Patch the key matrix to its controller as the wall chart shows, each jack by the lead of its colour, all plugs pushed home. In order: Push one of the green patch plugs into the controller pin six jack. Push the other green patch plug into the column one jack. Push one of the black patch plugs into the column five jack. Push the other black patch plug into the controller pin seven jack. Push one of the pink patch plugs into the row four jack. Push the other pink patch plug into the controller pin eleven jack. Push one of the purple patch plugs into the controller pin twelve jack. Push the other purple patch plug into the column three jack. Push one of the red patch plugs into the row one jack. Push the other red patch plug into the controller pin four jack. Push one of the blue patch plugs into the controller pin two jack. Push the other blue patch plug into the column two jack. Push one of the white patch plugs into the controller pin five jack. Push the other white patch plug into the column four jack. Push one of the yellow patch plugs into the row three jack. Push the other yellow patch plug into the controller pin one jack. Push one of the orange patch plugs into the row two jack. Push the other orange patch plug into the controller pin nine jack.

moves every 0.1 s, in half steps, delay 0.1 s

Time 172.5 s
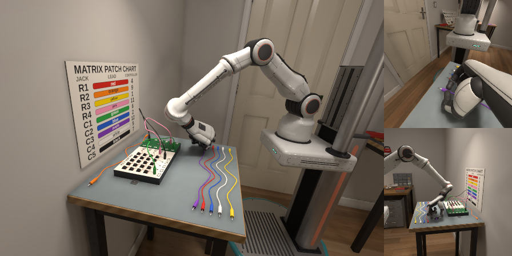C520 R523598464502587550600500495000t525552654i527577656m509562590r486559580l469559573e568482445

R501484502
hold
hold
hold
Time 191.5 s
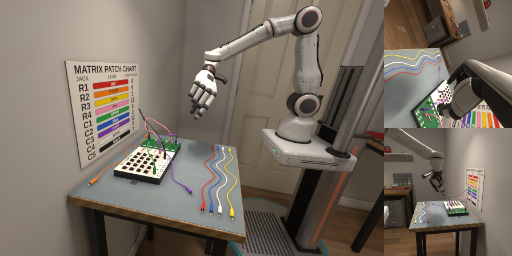C520 R509548438460591492512496401046t521520676i521613678m509562605r486557593l469555584e619447463

R491480411488538470500
R492496415486536471500
R492508420485536469500
R493522422485534469500
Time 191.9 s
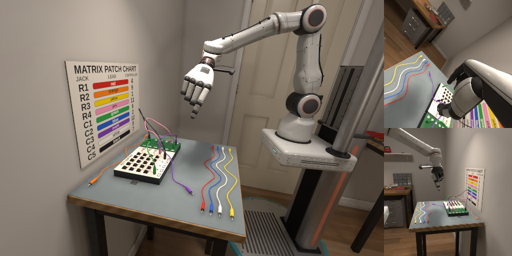C520 R508546416484598493477489403046t521520676i521613678m509562605r486557593l469555584e616448459

R493534426483534470500
R492544429483534470500
R493554430483534470500
R494566432483534470500
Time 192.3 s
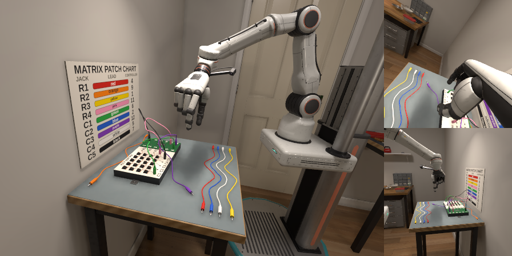C520 R507553401503599485453488412046t521520676i521613678m509562605r486557593l469555584e607451455

R497574433483534470500
R497582433483534470500
R497586437484534472500
R497592445486530476500
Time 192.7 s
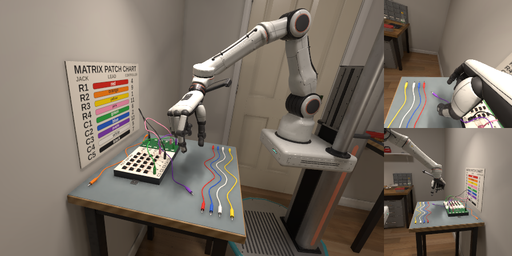C520 R507570385521593471431494428046t521520676i521613678m509562605r486557593l469555584e595457449

R498592451489526481500
R499586466492520486500
R501574481493514492500
R502552495496508497500
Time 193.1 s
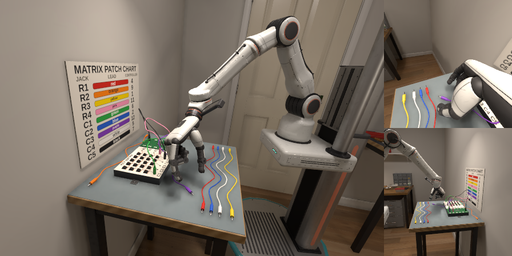C520 R506588375529587461419501441046t521520676i521613678m509562605r486557593l469555584e584466444

R503532501
R502514503
hold
hold
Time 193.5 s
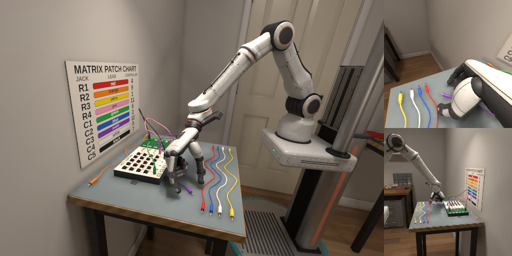C520 R506594374529587459418500443046t521520676i521613678m509562605r486557593l469555584e582468443

hold
R501504502t500501499i500497495
R501510502500498500500t501506492i501492485
R499514503500494500500t501511483i502489480
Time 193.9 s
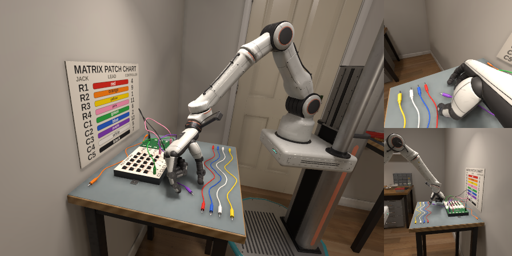C520 R506596374529587460419500442037t522525672i522605667m509562605r486557593l469555584e581469443

R500516504498494501500t501507484i502490485
R500518504498494501500t500502492i502490494
R502518503500496500500t501505494i501491499
R501516502t502511495
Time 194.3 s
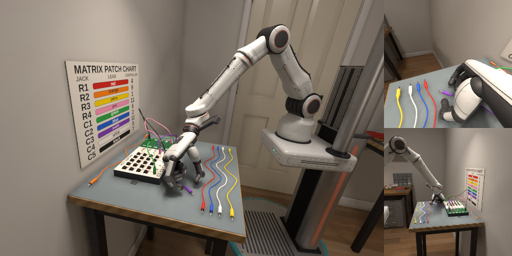C520 R506600375531587461421500439023t523533657i524592657m509562605r486557593l469555584e578472443

R501514502500498500500t501510496i500495500
R501512502t501507499i501495500
R501510502t500502500
Rt500501500i500498500
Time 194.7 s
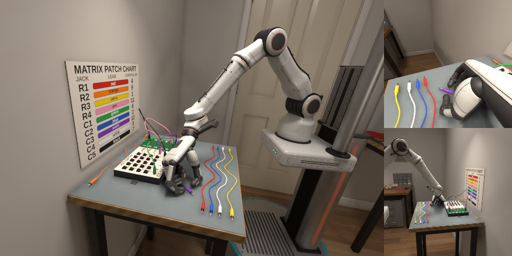C520 R506603375531587461421500438012t525541655i525587657m509562605r486557593l469555584e576474442

R504500503t500502500
Rt500504500
Rt500503499i500497499
Rt501510496i502488495m500500497r500500497l501501497
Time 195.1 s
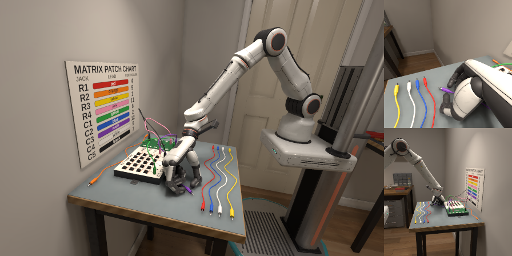C520 R506603375531587461421500438008t525545655i525587656m509562605r486557593l469555584e576474442

R503502501t502518492i504481491m500499495r500500496l501501496
Rt502522490i504479489r500500496
R501500502t502517492i503485492m500500495r500500496l501501496
Rt501513495i501487494m500500495r500500496
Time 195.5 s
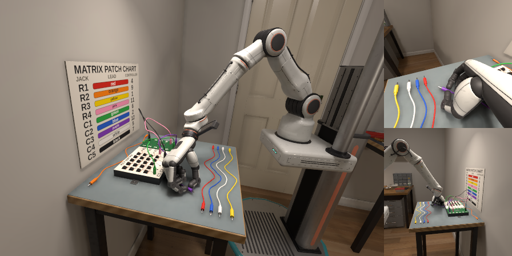C520 R506604375531587461421500438000t525553652i526578654m509561598r486557588l470557579e576474442

Rt501508497i501491496m500500496r500501496l501501497
Rt501507497m500500496r500501496l500501497
Rt501510496i502489494m500500496r500501496l500501497
Rt502512494i503487492m500500496r499501496l500501497
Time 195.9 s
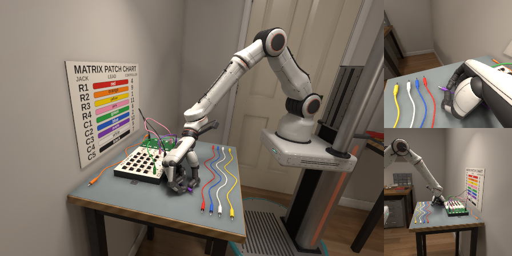C520 R506603375531587461421500438000t525553652i526577654m509561593r486558583l470558575e576474442

R503496501t502515493i503485491m500501497r499501497l500501497
R503490501t502517491i503483489m500502497r499501497
R503478501r500502498l500501498
R503468501t502512494i500487492m500501497r500502498l500501498
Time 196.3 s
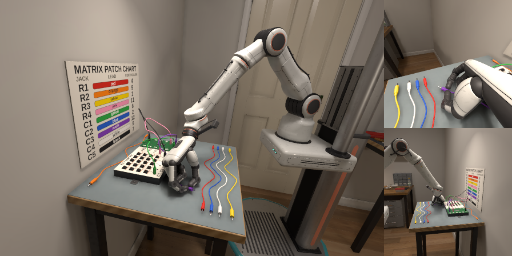C520 R506602375531587461421500438000t525553652i529577655m509563590r486559580l469559572e577473443

R501466502t501508496i500491494m500501497r500502498
R502474503t500505498i499493496m500501498r499502498
R501484502m500501500r499501500
Rt501505498m500500501l500499501
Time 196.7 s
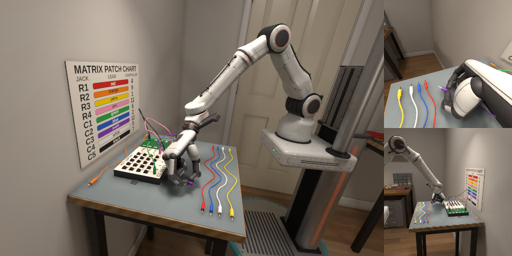C520 R506596375531587461421500438000t525552653i526577655m509564587r485561578l469560571e580470443

Rt501509497i502490496
hold
R502496503498500501500
R500488504497502506500
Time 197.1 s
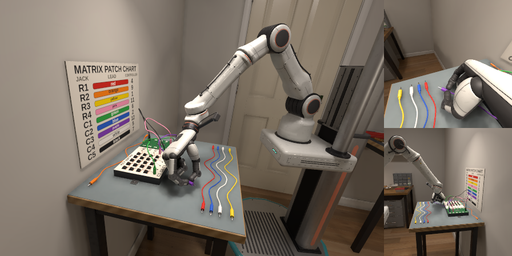C520 R506596375531587461421500438000t525552654i527577656m509564588r485561579l468559572e579470443

R498476508493502513500
R493460513489504522500
R489446518487506530500t502511495i502489493m500500501
R488436523487508539500t502513494i502487492
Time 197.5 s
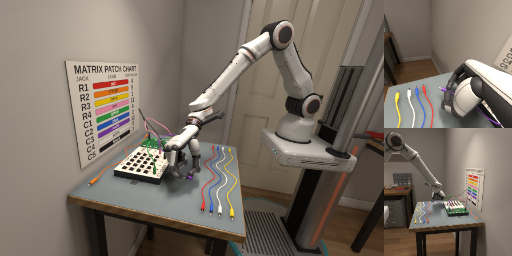C520 R503588376515587454421483441000t525552654i527577656m509564588r485561579l468559572e585465446

R486434524490510547500t502516493i503485491
R485436522496512550500t503518491i504483489
R487444521503514546500t503520490i504481487
R487450518509516545500t503522488i505478485
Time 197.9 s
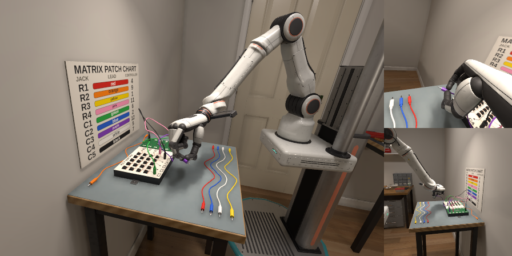C520 R497573382475585453429451450000t525553654i526577656m509564589r485561579l468559572e595457449

R488454516513516543500
R488460516518518540500
R487464514521518538500
R488468511524518535500
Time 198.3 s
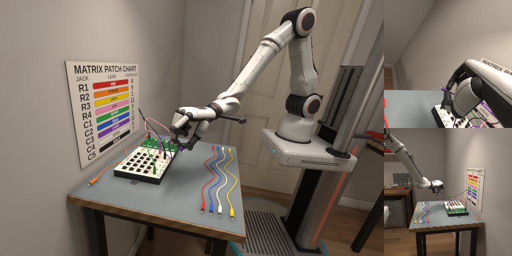C520 R493565386448579468438439451000t525553654i526577656m509564589r485561579l468559572e603453448

R488470511526518531500
R488472511529520527500
R488474511532522525500
R485478511535524522500
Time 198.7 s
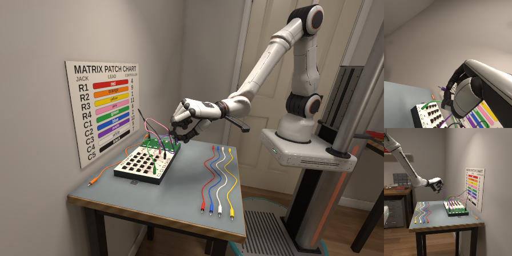C520 R488558390427569497443438446000t525553654i526577656m509564589r485561579l468559572e608452444

R483480510538526518500
R481482511543528515500
R481484511544530510500
R478486510545532502500
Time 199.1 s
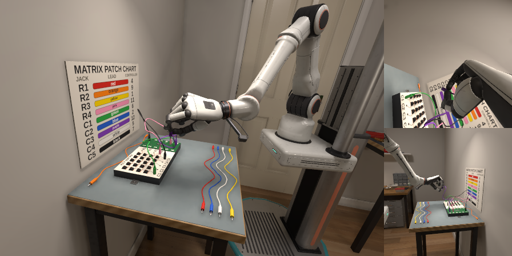C520 R484555395424559529437448442000t525553654i526577656m509564589r485561579l468559572e608453438

R476490511545534495500
R475492512544534489500
R475498512539534480500
R474504510532530475500
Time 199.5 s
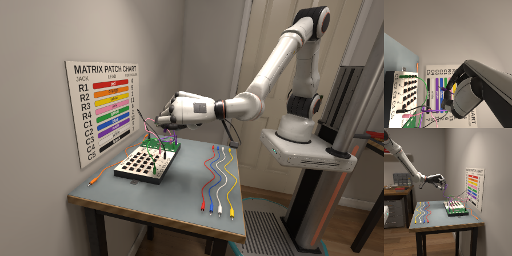C520 R479553400445550568417478449000t525553654i526577656m509564589r485561579l468559572e603459429

R475512509525526475500
R483524507516520480500
R490536506509512483500
R494546506504506491500
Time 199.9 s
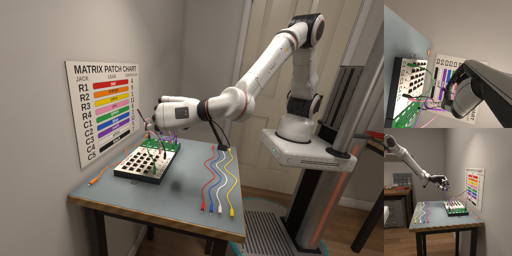C520 R476560402463549579409497459000t525553654i526577656m509564589r485561579l468559572e595466423

R497552504
R501556502
R503556501
R501556502
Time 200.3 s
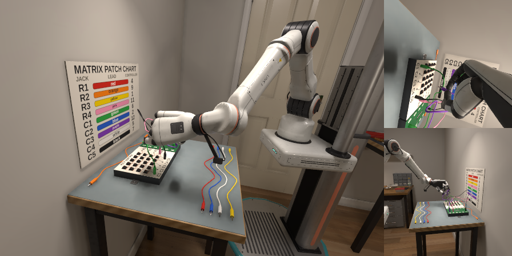C520 R476573402463549579409497460000t525553654i526577656m509564589r485561579l468559572e590472419

R501556502
R502550503500500500500
R504542503t503524488i505478486
R503528501
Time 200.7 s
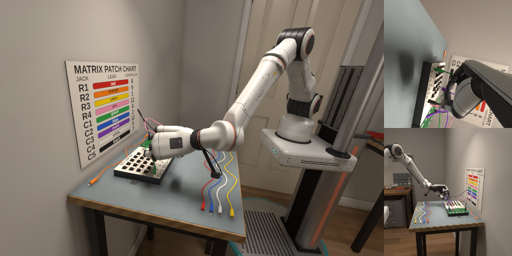C520 R476584402464548580408497460000t525553654i526577656m509564589r485561579l468559572e586478415

R503516501t502521489i504479487l501500500
Rt503524487i505476485
Rt502520489i504479487m500500499
R501498502i504480488
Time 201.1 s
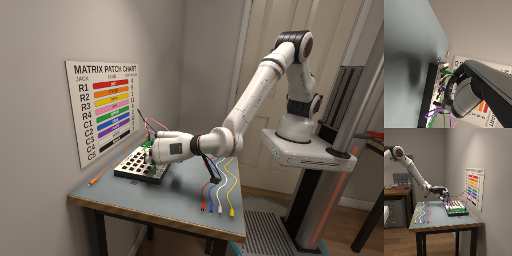C520 R476586402463548579408497460000t525553655i527577657m509564589r485561579l468559572e586479415

Rt502516491i503483490r500501499l501501499
Rt501512494i502487493m500501499
Rl501500500
Rm500500501
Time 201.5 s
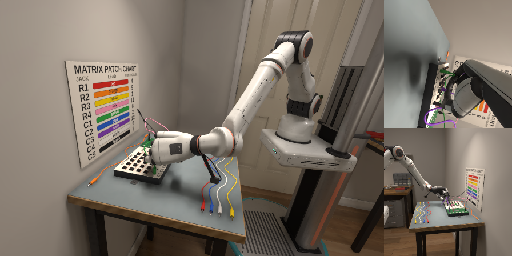C520 R476586402463549579409497460000t524553655i526577657m509565587r485562578l468560571e586479415

R498500505504500500500
R495502507508500498500
R495506507
R498506505502500499500r500500501
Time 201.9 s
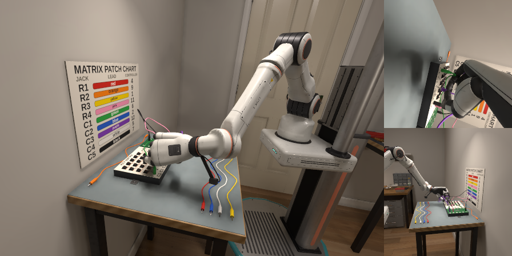C520 R474586403464546581408499460000t524553655i526577657m509564588r485562578l469560571e585481414

R505506502502500499500
R511506499t502515493i503485492
R511506496t503517491i504483490
R513506495t503519490i504481488
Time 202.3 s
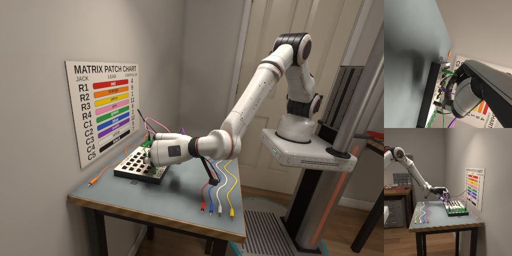C520 R475586402464545582408500460000t524553655i526577657m509564588r486562579l469560572e585481414

R513506495500500500500t504522488i505478486
R512506493t504524486i505476484
R507506492498500501500t505525485i506475483
R502506495499498503500
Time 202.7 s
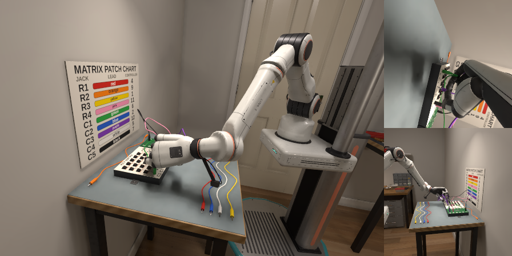C520 R476587401464545581408498460000t524554655i526577658m509564588r486562579l469560572e585482413

R501504497
R503504498
R503504498
hold
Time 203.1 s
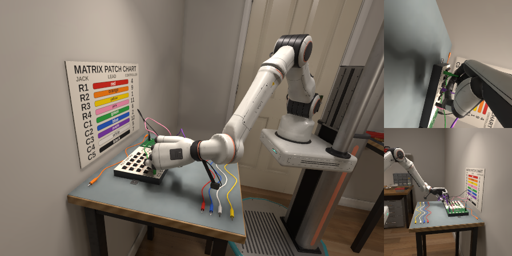C520 R476588401463545581409498460000t523554655i526577658m509564588r486562579l469560572e585483412

hold
hold
R503504498
R503506498498500501500
R504512500
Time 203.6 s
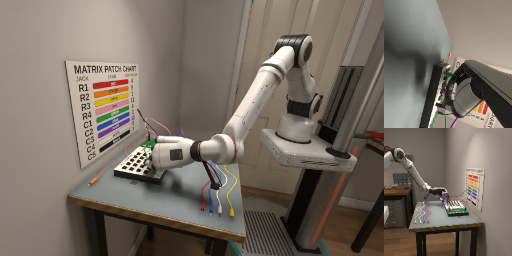C520 R476588401463545581409498460000t523554655i526577658m509564588r486562579l469560572e585483412

R504516500499500498500
R505522502
R506526503501500497500
R506526503
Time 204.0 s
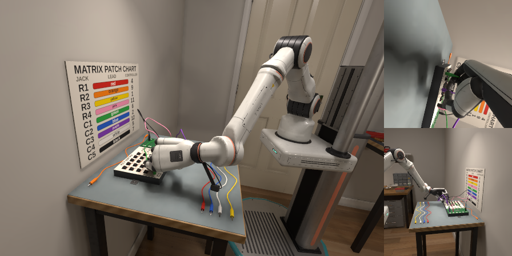C520 R476590400463545581409498460000t522554655i526577658m509564589r486562579l469560572e584484411

R507530505501500497500
R508532507
R508534507
hold
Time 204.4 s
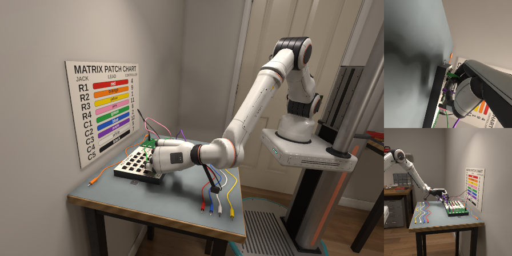C520 R477591400463545582409498460000t520554654i526578658m509564589r486562579l469560572e584485411

hold
hold
R505520504t508521492i505478488m500499501r500499501l501499502
R502508503501500497500t504503509i500496506m500497505r500497505l502497504
R500488500500500500500t502480519i497519515m499499509r500497510l501497509
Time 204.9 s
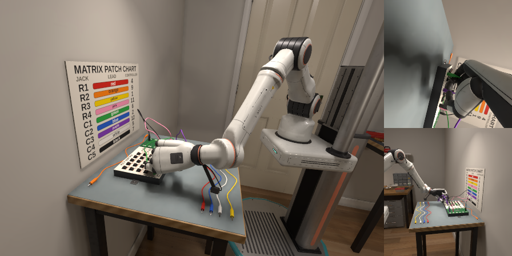C520 R477591400463545581408498460000t520554657i526577660m510563591r486560581l469558574e584484411

R500470500498500501500t498467519i496531516m499499509r500497511l501497509
R500454496497498499500t499464513i497533511m499500508l500499504
R510446481494498497500t500482504i498522505m500500509r500499504l500500502
R520446461483500494500t502496501i499508502m500500506r500500502l501500503
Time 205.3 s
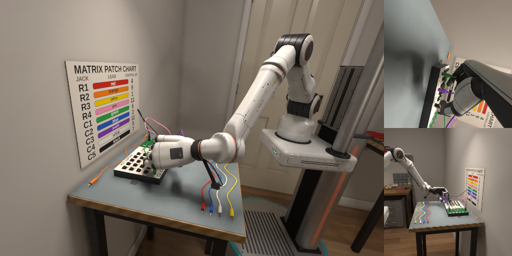C520 R477584398463547580409497459044t520520676i522610677m509562601r486557592l469555581e587479413

R525444447474500490500i500500501l501500503
R529438440464500486500r500500501
R531436437458500482500
R532426443455500489500
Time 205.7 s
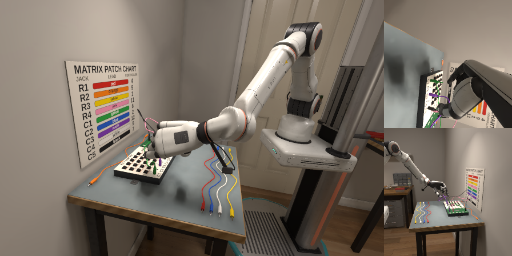C520 R482573386468566567408497460046t521520677i521613678m509562606r486557594l470555584e596468419

R532420455452502497500
R531416474451506507500
R531416485451508516500
R529430491452508517500
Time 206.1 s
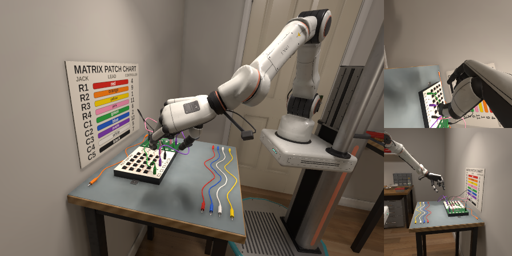C520 R489557375467585541408482465046t521520677i521613678m509562606r486557594l470555584e607456430

R529446491453508515500
R528462493455506509500
R527474492457506506500
R527488492457506501500
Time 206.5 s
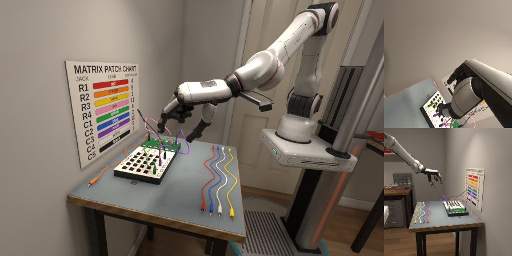C520 R495546371459591508410461482046t521520677i521613678m509562606r486557594l470555584e617450439

R528504489457506497500
R529522491459506493500
R528538489461506487500
R530558488461508480500
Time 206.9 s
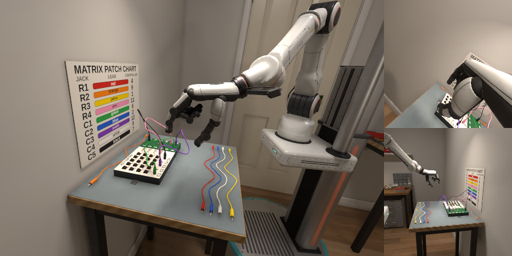C520 R501549367462591484408461496046t521520677i521613678m509562606r486557594l470555584e619449442

R527574487461510476500
R527588487467512473500
R525596488472512470500
R522600490477510471500
